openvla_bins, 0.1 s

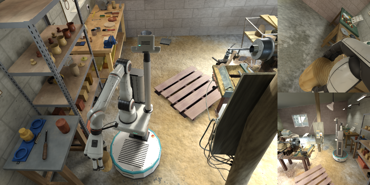R -222 409 1050, 5 70 72, -11 72 -69, 80, tips 21 14 177, 34 116 178, 9 116 178, -14 61 80, -31 59 72. Base. Camera 1387, -5 -69 -72

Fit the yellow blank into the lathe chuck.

128 128 128 128 128 128 122 128 128 128 128 128 128 128 128 128 128 128 128 128 128 128 127 126 137
